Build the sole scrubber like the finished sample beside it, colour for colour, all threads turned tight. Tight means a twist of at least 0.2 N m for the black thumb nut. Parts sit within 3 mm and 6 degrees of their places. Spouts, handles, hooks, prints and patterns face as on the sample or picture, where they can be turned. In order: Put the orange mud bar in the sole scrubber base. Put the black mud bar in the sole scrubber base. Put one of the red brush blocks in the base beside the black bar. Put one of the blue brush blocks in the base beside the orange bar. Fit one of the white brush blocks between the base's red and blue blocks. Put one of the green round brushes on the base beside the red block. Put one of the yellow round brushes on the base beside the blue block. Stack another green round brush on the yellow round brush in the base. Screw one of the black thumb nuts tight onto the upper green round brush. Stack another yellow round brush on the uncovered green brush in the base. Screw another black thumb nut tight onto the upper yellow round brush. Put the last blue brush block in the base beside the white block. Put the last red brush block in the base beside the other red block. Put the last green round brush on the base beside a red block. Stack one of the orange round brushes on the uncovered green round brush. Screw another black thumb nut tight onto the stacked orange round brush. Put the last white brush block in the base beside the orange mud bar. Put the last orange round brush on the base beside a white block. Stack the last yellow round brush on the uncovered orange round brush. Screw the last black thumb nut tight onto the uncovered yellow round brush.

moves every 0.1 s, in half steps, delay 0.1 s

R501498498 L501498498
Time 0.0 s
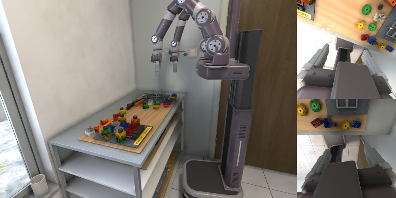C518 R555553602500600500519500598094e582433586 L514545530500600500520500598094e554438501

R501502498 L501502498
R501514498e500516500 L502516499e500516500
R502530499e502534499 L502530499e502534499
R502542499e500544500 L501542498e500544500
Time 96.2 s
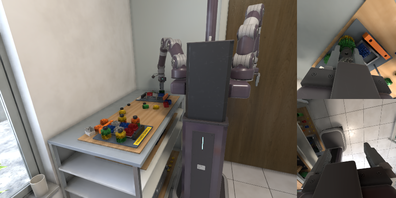C518 R683577541500600500593500463094e662458517 L527602639500600500526500403037e537493594

L501498498500398500500
L501498498498398501500
L499498498498398501500
L499498498500398500500
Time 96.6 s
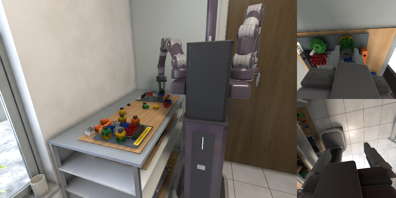C518 R683577541500600500593500463094e662458517 L528602639500600500586500450037e537493594

L501498498500398500500
L501498498500398500500
L499498498500398500500
L499498498500398500500
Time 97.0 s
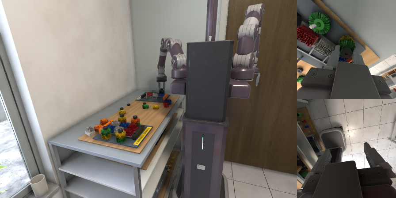C518 R683577541500600500593500463094e662458517 L528602639500600500597500526037e537493594

L499498498500398500500
L501496498500398500500
L501496498500398500500
L501498498500398500500
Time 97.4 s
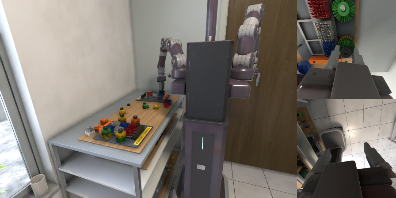C518 R683577541500600500593500463094e662458517 L528602639501600500550499587037e537493594

L499498498500398500500
L499498498500398500500
L499498498500398500500
L499498498500398500500
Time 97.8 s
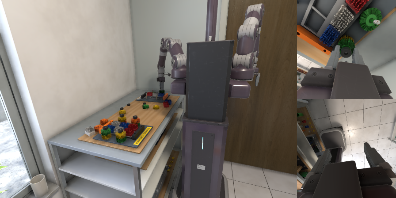C518 R683577541500600500593500463094e662458517 L527602639501600500474500596037e537493594

L499498498500398500500
L501496498500398500500
L501496498501398502500
L499498498501398502500
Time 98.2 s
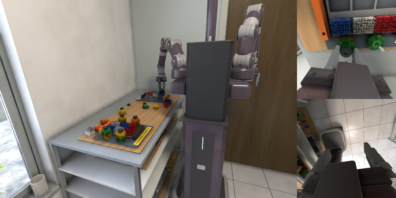C518 R683577541500600500593500463094e662458517 L527602639501600501413500549037e537493594

L499498498500406500500
L499498498500442500500
L499498498500480500500
hold
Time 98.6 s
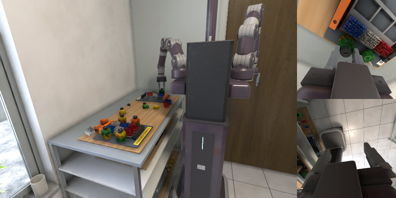C518 R683577541500600500593500463094e662458517 L527602639500600501400500496037e537493594

L501498498500500500462
hold
hold
hold
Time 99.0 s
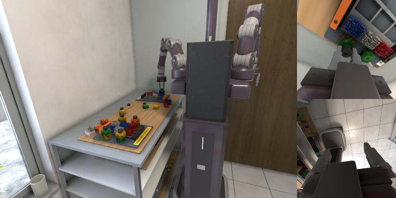C518 R683577541500600500593500463094e662458517 L528602639500600501400500496028e537493594

L499498498500508500500
L499498498500544500500
L499498498500582500500
L499498498500600500500
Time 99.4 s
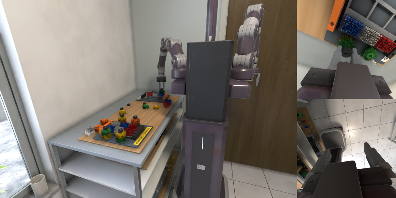C518 R683577541500600500593500463094e662458517 L528602639500600500402500519028e537493594

L499498498502602499500
L499498498502602499500
L499498498500602500500
L499498498500602500500
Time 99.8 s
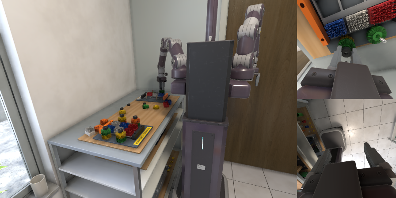C518 R683577541500600500593500463094e662458517 L528602639500600500444500583028e537493594

L498498499502602499500
L498498499500602500500
L498498499500602500500
L498498499501602498500
